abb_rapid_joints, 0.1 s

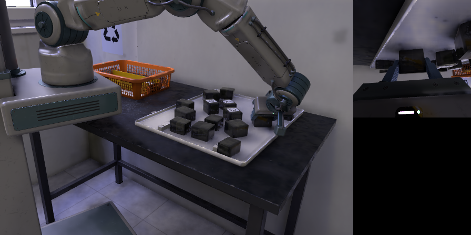R joints 64 71 28 72 26 58 -123, 568 -329 39, 44 62 -65, -82 58 0, 58. Torso joints 521. Base. Camera -158 -853 379, 54 75 -38, 82 -58 3
MoveAbsJ [64.4,70.7,27.7,72.3,25.5,57.5,-123.0], vmax, fine, tool0;
g_MoveTo 57.7;
Set_torso [521.4];
Set_base [0.0,0.0,0.0];

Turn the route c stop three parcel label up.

MoveAbsJ [59.4,65.4,23.0,75.9,22.3,52.2,-117.8], vmax, fine, tool0;
g_MoveTo 72.9;
